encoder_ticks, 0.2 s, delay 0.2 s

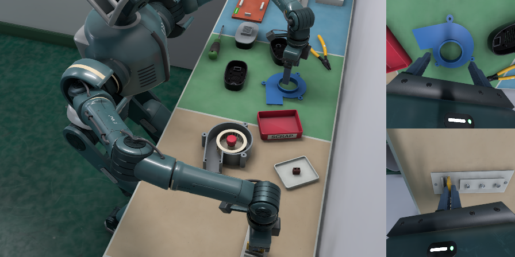R joints 108 37 -122 57 -66 81 -6, 592 -351 49, 0 0 -100, -33 94 0, 4. L joints 105 52 -101 97 -81 90 -138, 480 270 75, 0 0 -100, 3 100 0, 92. Torso joints 256. Base. Camera 685 -856 1062, -30 58 -76, 90 44 -2
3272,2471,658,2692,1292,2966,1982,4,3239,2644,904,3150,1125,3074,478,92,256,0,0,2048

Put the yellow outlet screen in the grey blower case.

3305,2476,664,2708,1292,2997,1993,5,3240,2644,904,3151,1125,3074,478,92,256,0,0,2048
